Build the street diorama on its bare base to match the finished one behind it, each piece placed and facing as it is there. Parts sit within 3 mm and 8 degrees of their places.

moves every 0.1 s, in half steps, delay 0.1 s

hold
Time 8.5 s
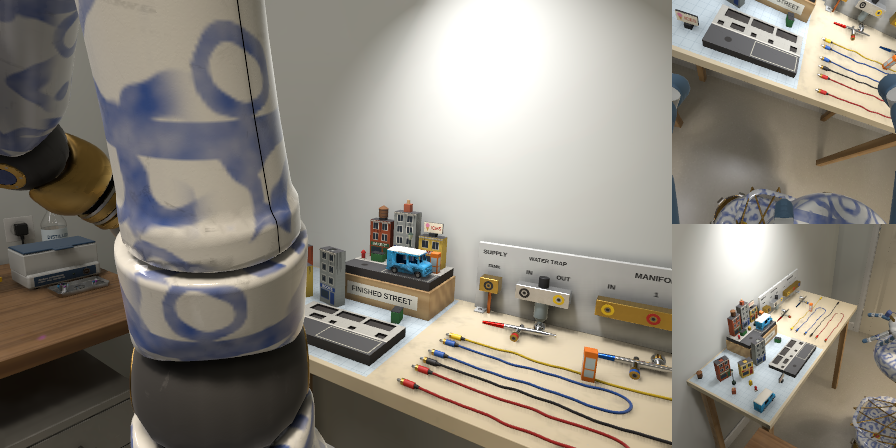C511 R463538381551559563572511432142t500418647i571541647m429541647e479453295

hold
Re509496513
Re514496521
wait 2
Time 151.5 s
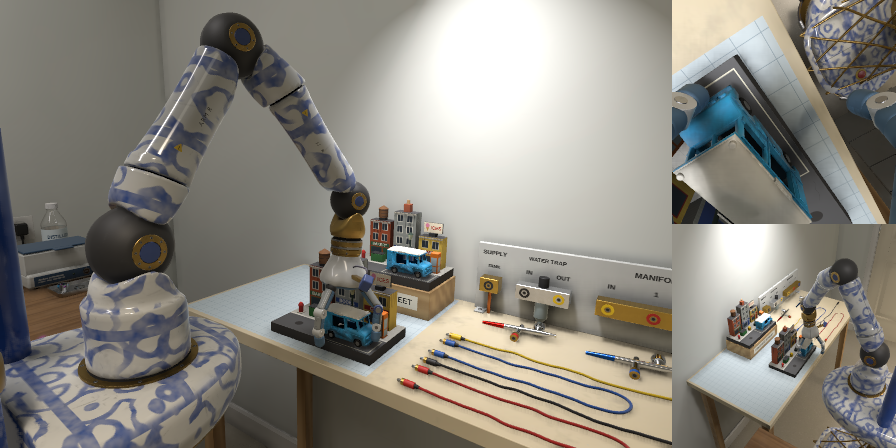C511 R501588438493599489401494512115t500431646i552530648m442536646e458463425

Rt500498500i503502500m498501500
Rt500495500i507504500m495502500
Rt500493500i510506499m492503500
Ri509505499m494501500
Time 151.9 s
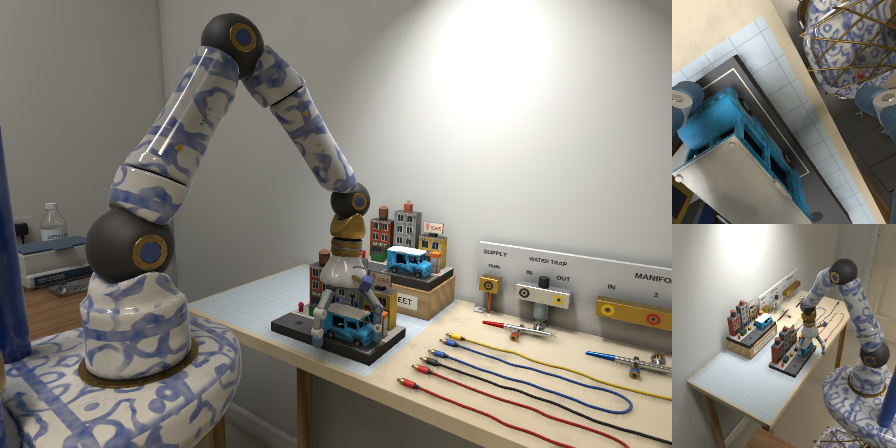C511 R501589438493599489401494512126t500427646i558534648m438538646e458463425

Rt500498500m498499500
hold
hold
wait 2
R500482500
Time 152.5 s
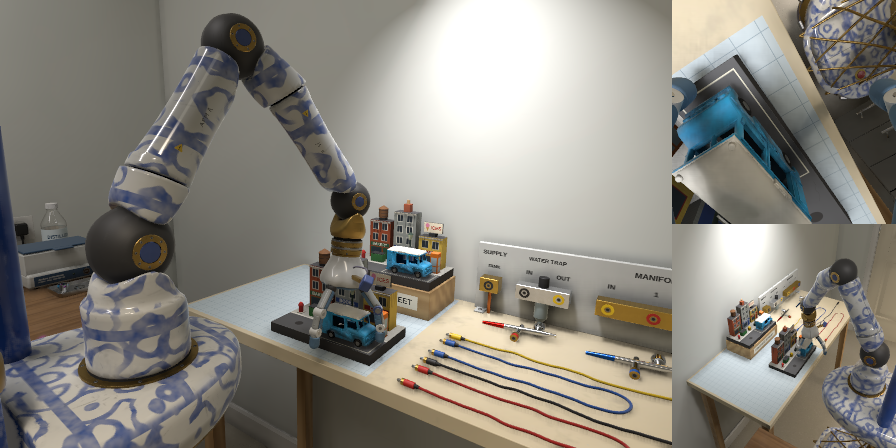C511 R501589438493599489401494512136t500423646i565538647m434538646e458463425

R500464500
R496448498
R491438495
R480432484
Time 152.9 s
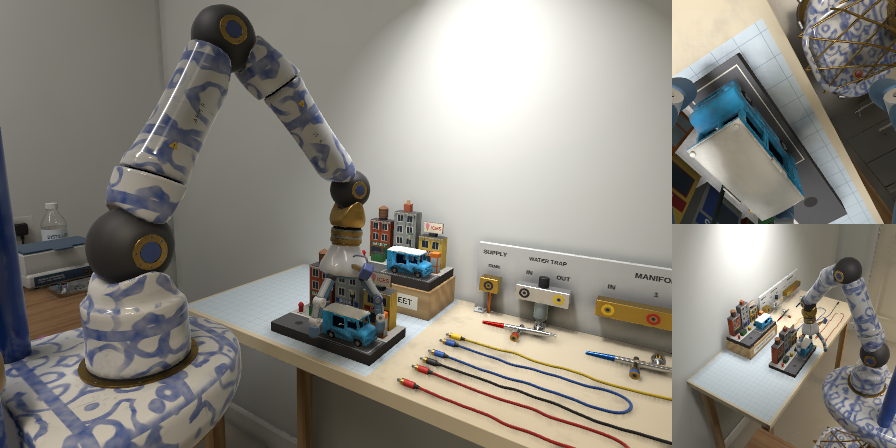C511 R501582438493599489401494512136t500423646i565538647m434538646e455460421

R467428475t500501500
R457428470
R453434469
R457442470
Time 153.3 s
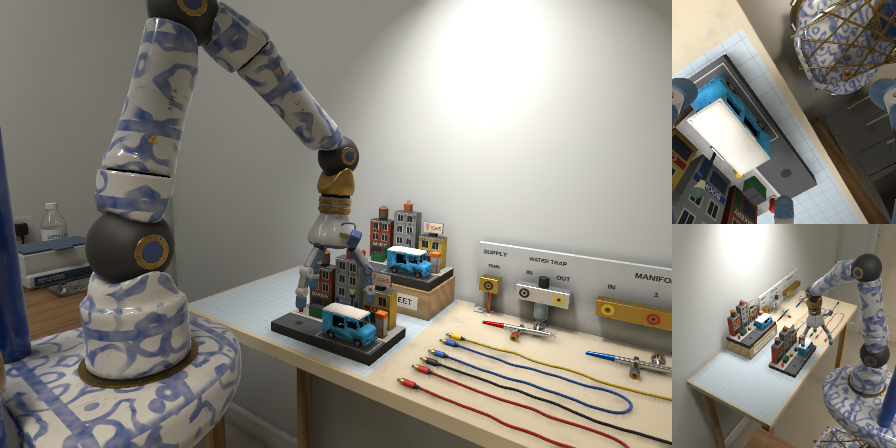C511 R494566433493599489401495512135t500424646i565538647m434538646e443454408

R463452476
R478472484
R493490495
hold
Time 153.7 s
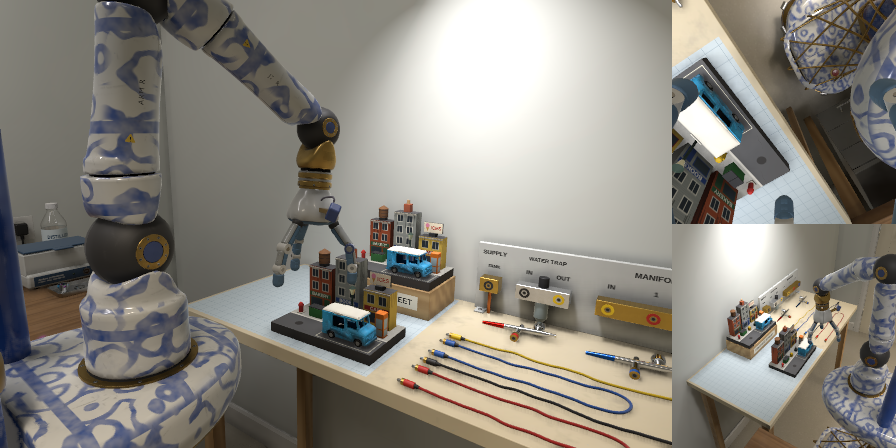C511 R487556428493599489401494512135t500424646i565538647m434538646e434451396

hold
hold
hold
hold
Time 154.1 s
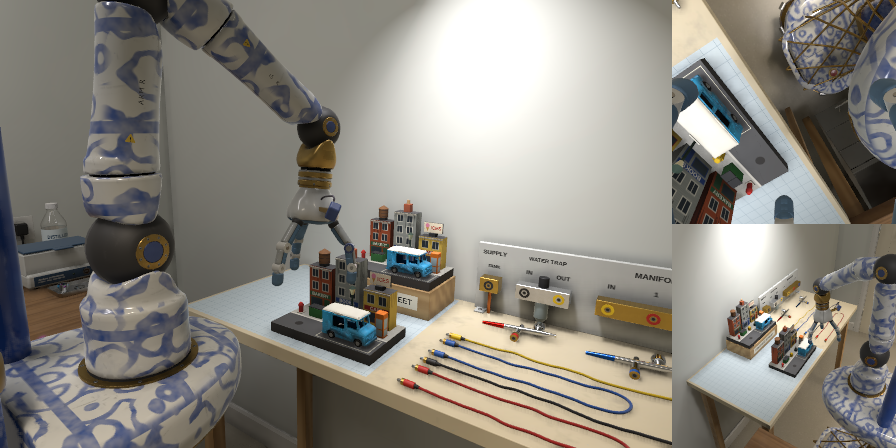C511 R487556428493599489401494512135t500424646i565538647m434538646e434451396

hold
hold
hold
hold
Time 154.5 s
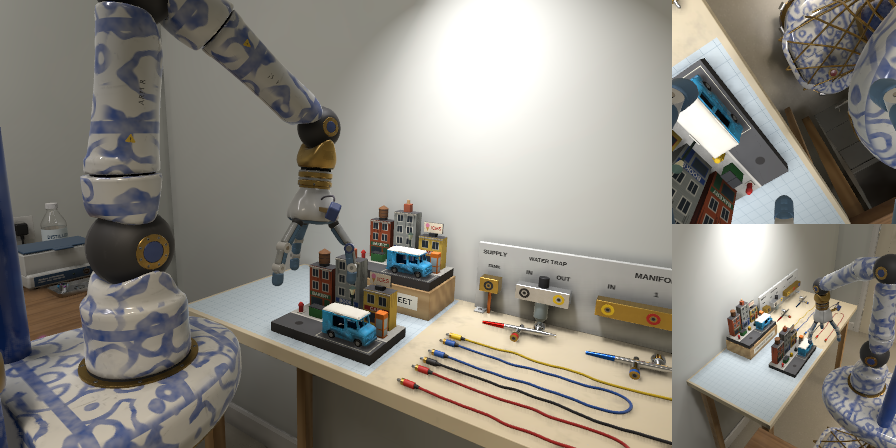C511 R487556428493599489401494512135t500424646i565538647m434538646e434451396

hold
hold
hold
hold
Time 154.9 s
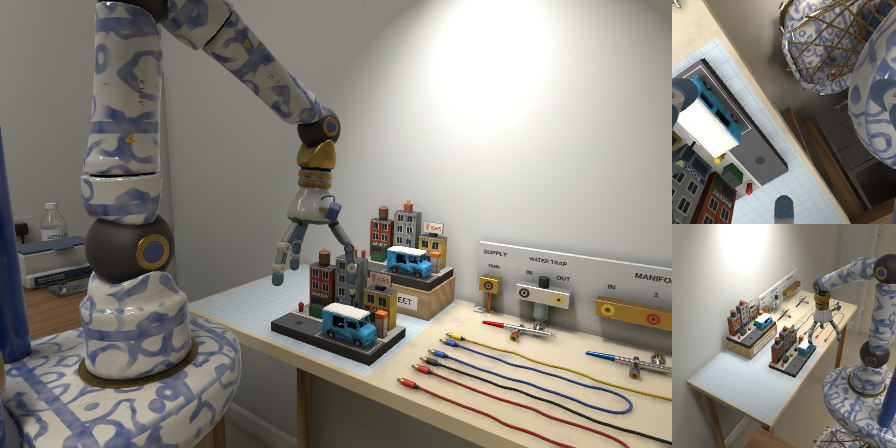C511 R487556428493599489401494512135t500424646i565538647m434538646e434451396

done
